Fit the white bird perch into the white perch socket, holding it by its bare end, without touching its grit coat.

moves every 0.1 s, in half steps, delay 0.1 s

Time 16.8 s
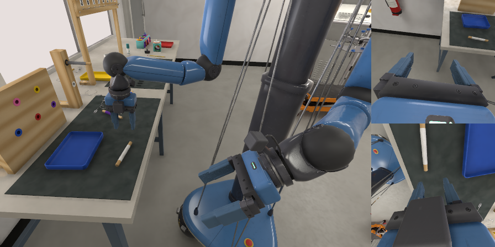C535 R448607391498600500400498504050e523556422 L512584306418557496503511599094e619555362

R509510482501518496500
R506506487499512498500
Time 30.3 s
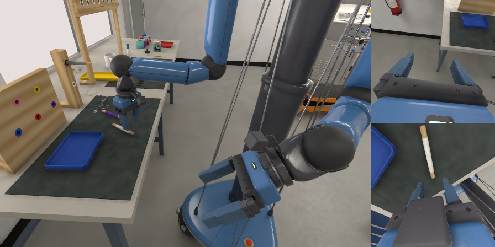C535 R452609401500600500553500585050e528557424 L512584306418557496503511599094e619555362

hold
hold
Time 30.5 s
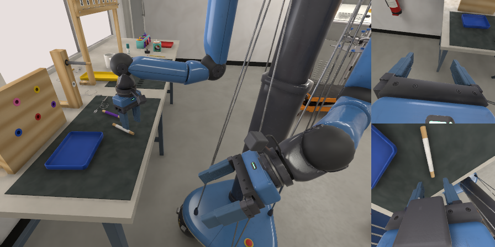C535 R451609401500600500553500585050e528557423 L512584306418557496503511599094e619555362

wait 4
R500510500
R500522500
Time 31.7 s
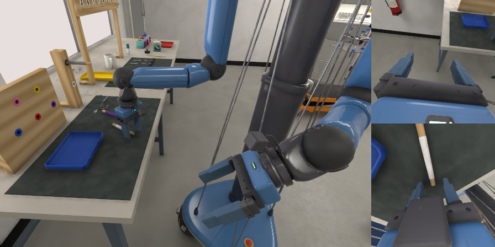C535 R451621401500600500554500584050e528557424 L512584306418557496503511599094e619555362

hold
hold
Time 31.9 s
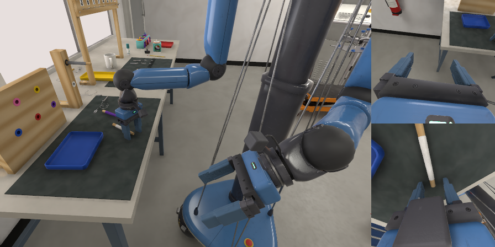C535 R451622401499600500554501584050e528557424 L512584306418557496503511599094e619555362

R500500500
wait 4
R500500500500500500460
R500500500500500500460
R500500500500500500460
hold
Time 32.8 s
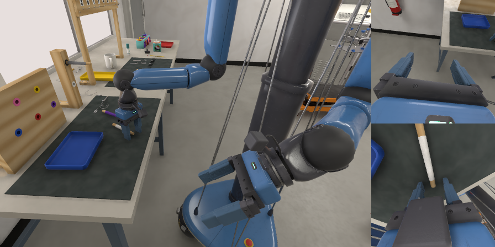C535 R451622401499600500554501584050e528557424 L512584306418557496503511599094e619555362

R500498500500500500460
R500498500500500500468
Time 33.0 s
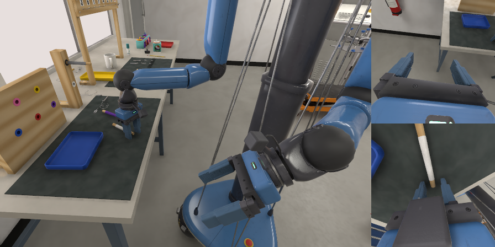C535 R451622401500600500554501584024e528557424 L512584306418557496503511599094e619555362

R500500500
hold
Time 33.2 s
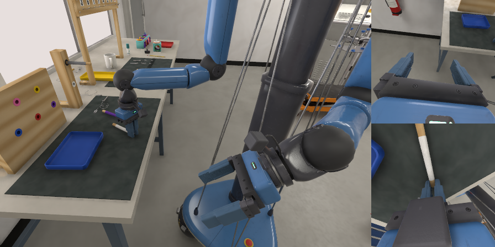C535 R451622401500600500554501584011e528557424 L512584306418557496503511599094e619555362

hold
hold
R500496500
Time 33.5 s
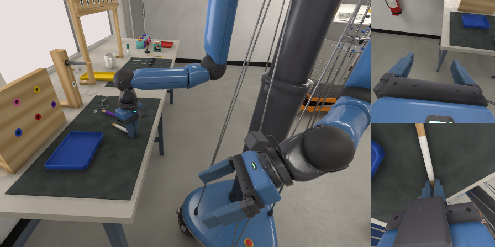C535 R451622401499600500554501584011e528557424 L512584306418557496503511599094e619555362

R500490500
R500480500
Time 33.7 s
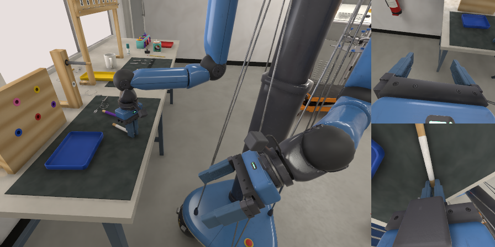C535 R451621401500600500554500584011e528557424 L512584306418557496503511599094e619555362

R500468500
R500460500
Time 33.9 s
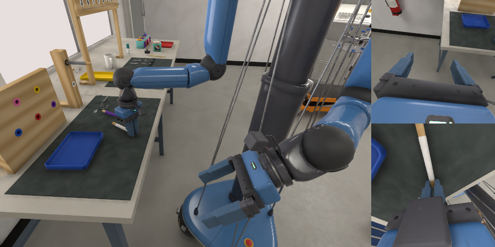C535 R451619401499600500554501584011e528557424 L512584306418557496503511599094e619555362

R500458500
R500464500
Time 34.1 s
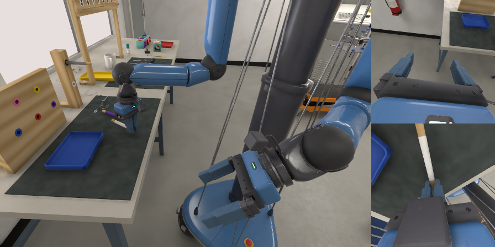C535 R451614401499600500554501584011e528557424 L512584306418557496503511599094e619555362

R500476500
R500486500
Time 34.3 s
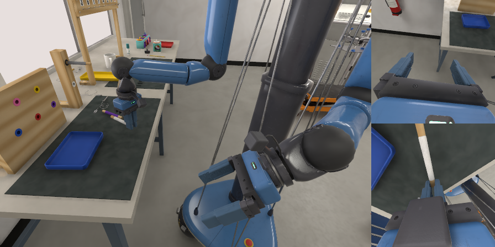C535 R451610401499600500554501584011e528557424 L512584306418557496503511599094e619555362

hold
hold
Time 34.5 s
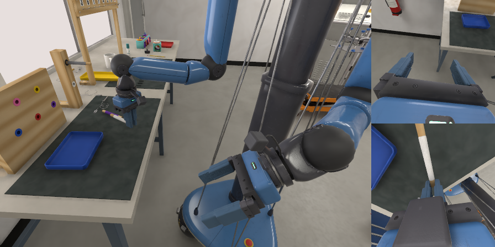C535 R451609401499600500554501584011e528557424 L512584306418557496503511599094e619555362

hold
R494494507504496501500
R484488512507494504500
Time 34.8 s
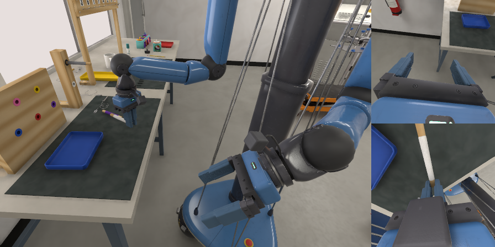C535 R451609401500600500553500585011e528557423 L512584306418557496503511599094e619555362

R471480521511490507500
R463474531516486509500
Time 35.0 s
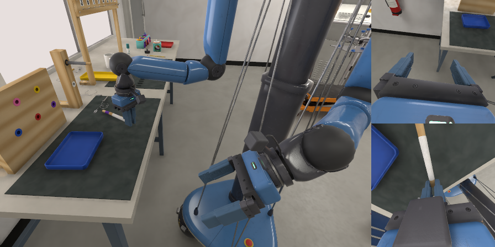C535 R449607402497600503551498586011e526557423 L512584306418557496503511599094e619555362

R454470539522482510500
R449466542524478511500
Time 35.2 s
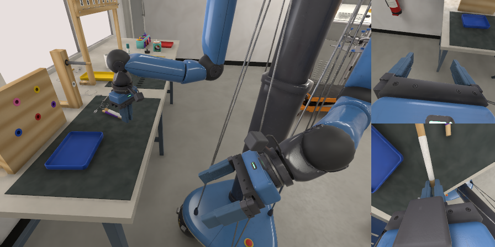C535 R444604406494599510545494589011e523556422 L512584306418557496503511599094e619555362

R453468543527480509500
R457472542529482508500
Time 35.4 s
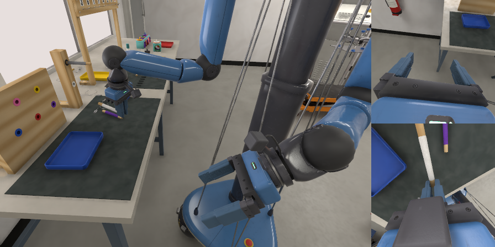C535 R439601411489598518538487592011e521556421 L512584306418557496503511599094e619555362

R465474538531482506500
R469472537532482505500
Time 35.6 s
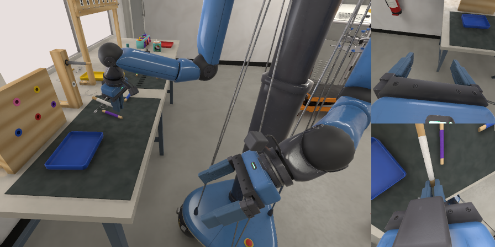C535 R434598416485595528532478592011e518556421 L512584306418557496503511599094e619555362

R473466538533484501500
R473458538533486501500
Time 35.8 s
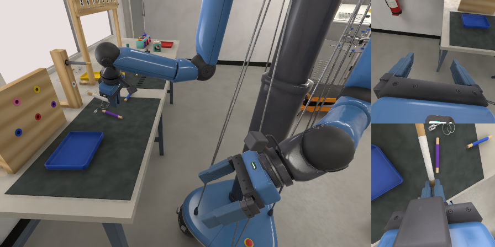C535 R431595420481590538526467591011e516556420 L512584306418557496503511599094e619555362

R469446539534486499500
R464436542534486497500
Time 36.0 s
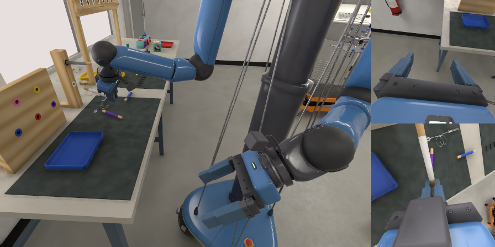C535 R428589424479585548521456587011e514555419 L512584306418557496503511599094e619555362

R459428543532486498500
R459424545532486496500
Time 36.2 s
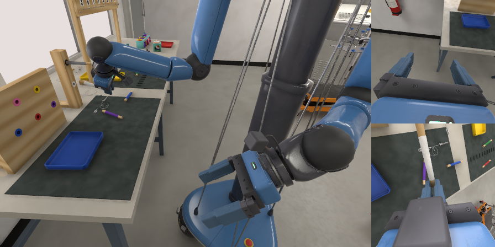C535 R423582429477579557516445582011e510555418 L512584306418557496503511599094e619555362

R461428545535488495500
R464436542535490495500
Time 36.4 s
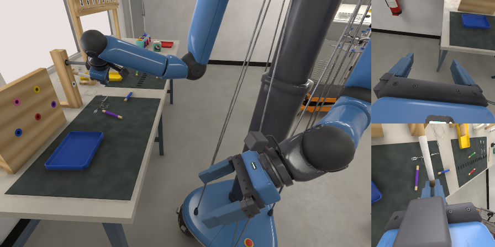C535 R419573434475571565511435575011e506554417 L512584306418557496503511599094e619555362

R470452535531492494500
R476466529524494494500
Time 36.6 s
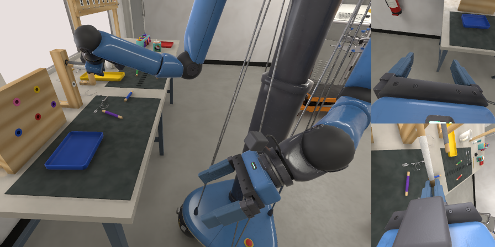C535 R415567438474563573506426567011e503553416 L512584306418557496503511599094e619555362

R484478521518496496500
R491488512511496497500
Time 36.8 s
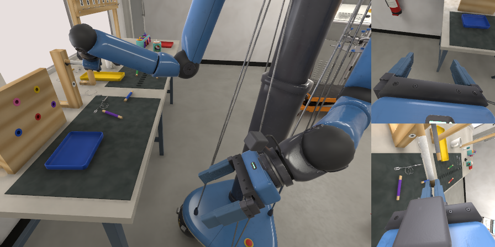C535 R413564441474558578503420560011e501553416 L512584306418557496503511599094e619555362

R496494505
hold
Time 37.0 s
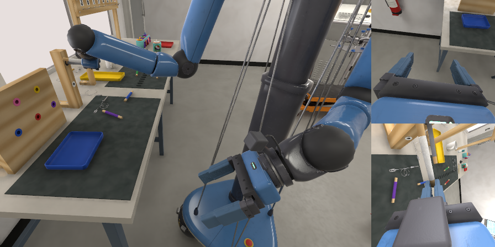C535 R412563442474555579502418557011e501552416 L512584306418557496503511599094e619555362

hold
hold
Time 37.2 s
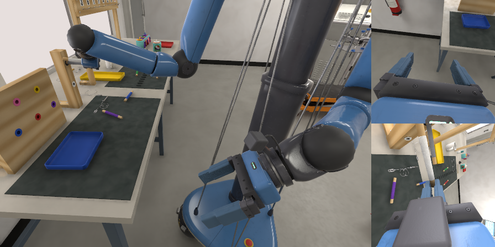C535 R412563442474555579502418558011e501552416 L512584306418557496503511599094e619555362

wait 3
R499510504501506496500
R495524509500510494500
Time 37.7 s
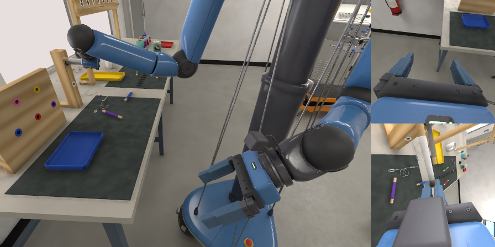C535 R412563442475555579502418557011e500552416 L512584306418557496503511599094e619555362

R490538514499516489500
R488552515500522484500
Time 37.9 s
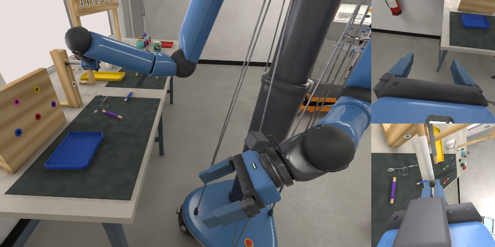C535 R411567444480556581502418557011e497551416 L512584306418557496503511599094e619555362

R487558517499526481500
R487560519498526483500
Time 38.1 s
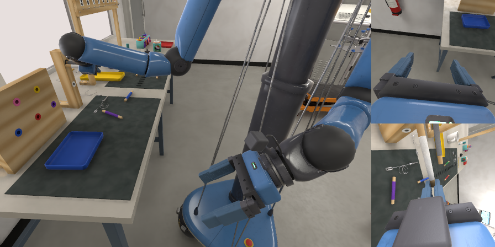C535 R410573446492556582502418557011e490548415 L512584306418557496503511599094e619555362

R487558517498526483500
R487556517498524483500
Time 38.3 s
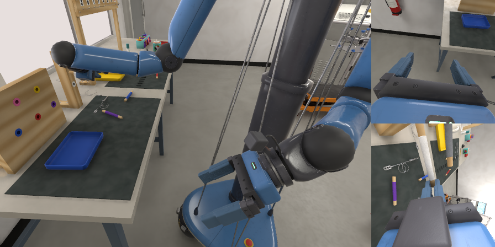C535 R408580448504557582502418557011e482544415 L512584306418557496503511599094e619555362

R486550515498520485500
R487540511497518489500
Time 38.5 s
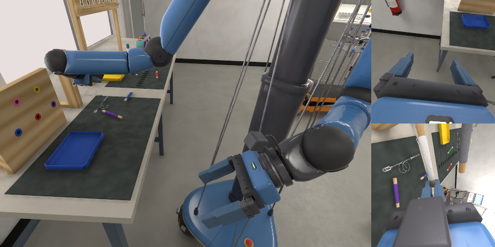C535 R407586450516556581502417556011e473538415 L512584306418557496503511599094e619555362

R486522507498510493500
R487508503499504498500
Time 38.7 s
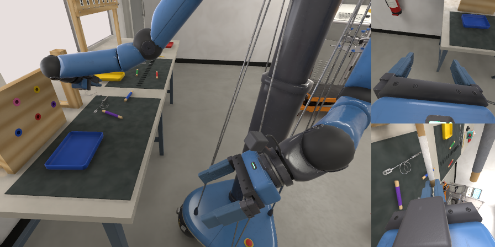C535 R405589451523556580502418557011e467533415 L512584306418557496503511599094e619555362

R489502501
R489500501
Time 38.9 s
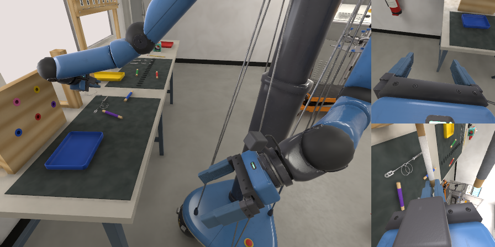C535 R403590451524556579503418557011e464530415 L512584306418557496503511599094e619555362

R492504506499494504500
R493508511500488508500
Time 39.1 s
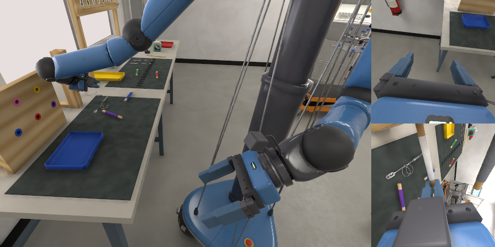C535 R402590451523556579502418557011e464531415 L512584306418557496503511599094e619555362

R495512517501482513500
R496512522501480513500
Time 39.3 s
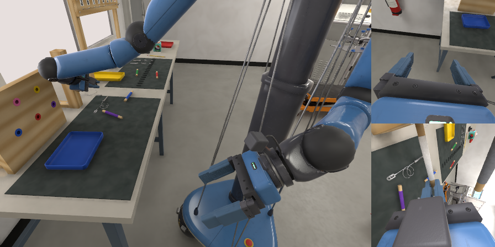C535 R402591453517557580503418558011e470536416 L512584306418557496503511599094e619555362

R497512518501482511500
R497508512502488509500
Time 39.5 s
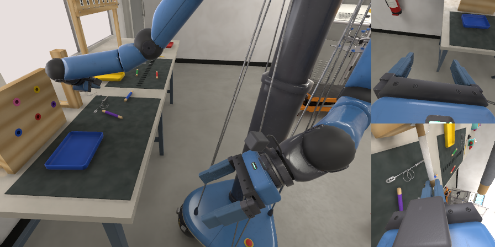C535 R402593455508558581502418558011e475540417 L512584306418557496503511599094e619555362

R498504506
hold
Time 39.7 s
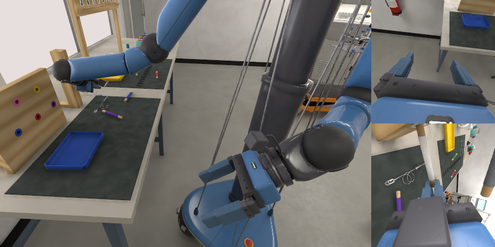C535 R401594456503557582502418557011e477541417 L512584306418557496503511599094e619555362

hold
hold
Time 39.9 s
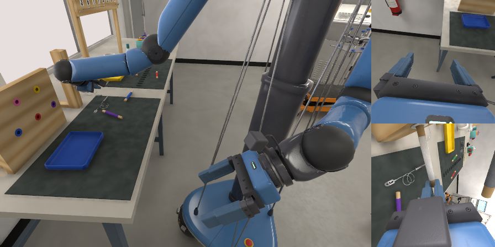C535 R401594456503557582502418557011e477541417 L512584306418557496503511599094e619555362

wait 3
R502500501
hold
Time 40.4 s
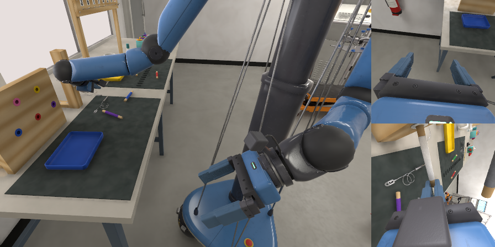C535 R402594456503557582502418557011e477541417 L512584306418557496503511599094e619555362

hold
R502498501
hold
R500500500
R496500501
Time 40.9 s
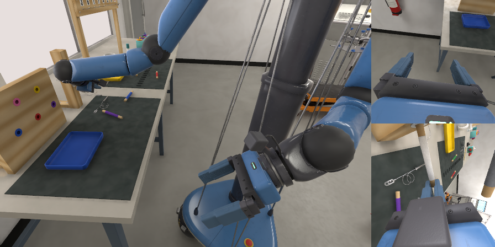C535 R402594456503557582502418557011e477541417 L512584306418557496503511599094e619555362

R491498502
R487498501
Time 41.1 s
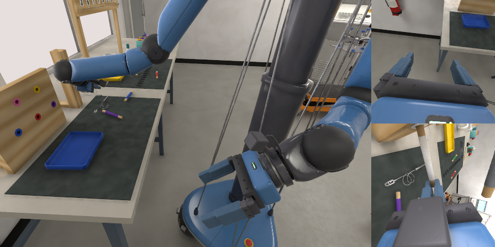C535 R401594456503557582502418557011e476541417 L512584306418557496503511599094e619555362

R487500501
R489500501
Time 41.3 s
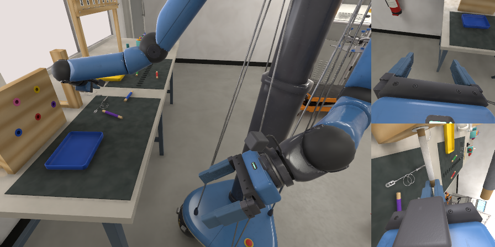C535 R400594456503557582502418557011e474539417 L512584306418557496503511599094e619555362

R491500502
hold
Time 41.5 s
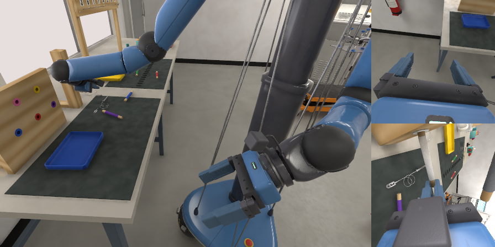C535 R400594456504557582502418557011e474539417 L512584306418557496503511599094e619555362

hold
hold
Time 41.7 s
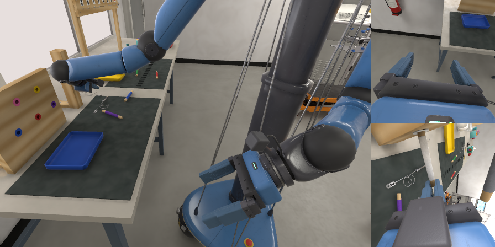C535 R400594456504557582502418557011e473539417 L512584306418557496503511599094e619555362

R496500501
R498500499499498502529
R500498500
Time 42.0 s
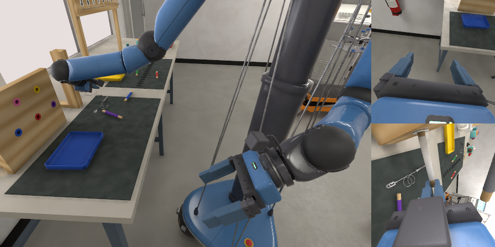C535 R400594456504557582502418557011e474539417 L512584306418557496503511599094e619555362

hold
hold
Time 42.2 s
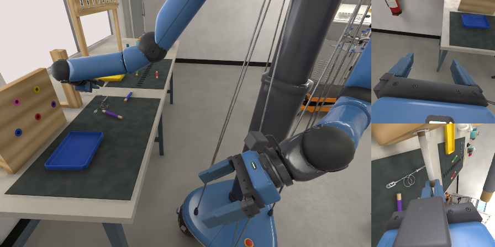C535 R400594456503558582502418558011e475540417 L512584306418557496503511599094e619555362

hold
R500500500
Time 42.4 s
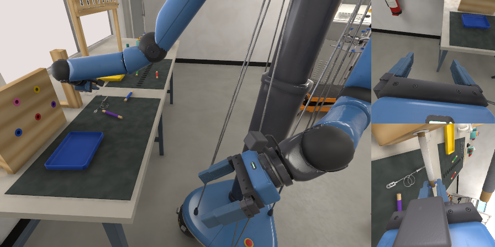C535 R399593456503558582502418557035e475540417 L512584306418557496503511599094e619555362

hold
R505498497
